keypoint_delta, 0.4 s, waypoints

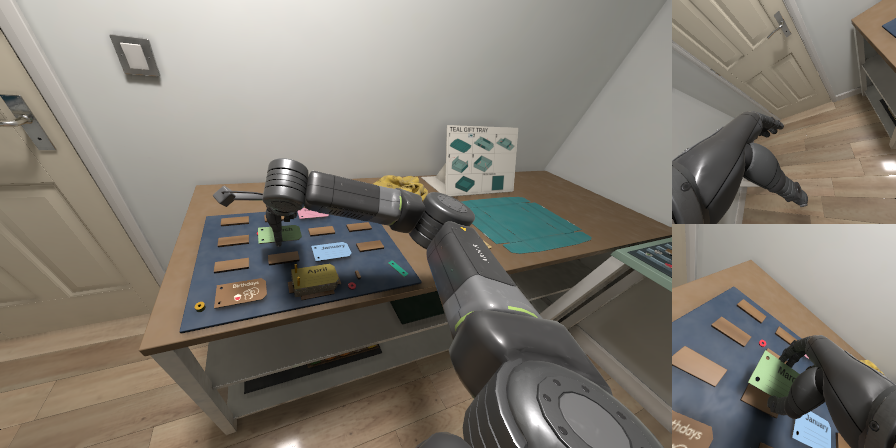R -110 382 435, -1 100 2, -28 -2 96, 53, tips 15 13 124, 24 80 125, 7 81 126, -10 42 56, -22 42 51. L -554 181 -105, 0 100 0, 61 0 -80, 96, tips 15 12 123, 21 -106 124, 4 -106 125, -13 -107 122, -28 -104 102. Base. Head -38 30. Camera 470, 7 61 79, 99 -11 0

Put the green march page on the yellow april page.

R589500441498499512506501484t501518498i499490499m499490497r501500500l501499501 L501500500499500500499500500 B500500500
